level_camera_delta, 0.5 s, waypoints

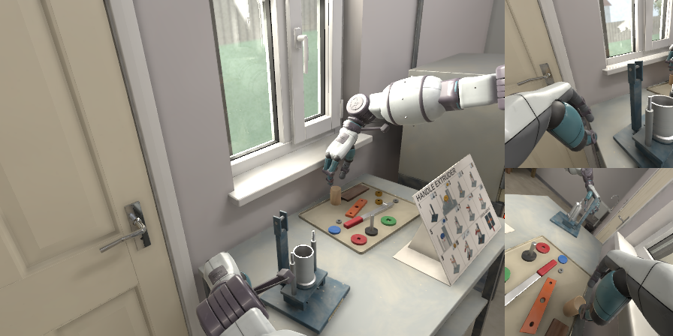R 245 549 1040, -10 99 8, -79 -3 -62, 25, tips 22 26 153, 22 89 155, 9 54 93. L -80 548 551, 16 88 45, 56 30 -77, 20, tips 22 -38 153, 30 -78 154, 6 -78 155. Base. Camera 663, -4 42 91, 100 9 0

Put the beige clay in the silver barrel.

R500544511502501500501t500500500i500500500m500501500 L500499500500500500500t500500499i500499500m499500500 B500500500
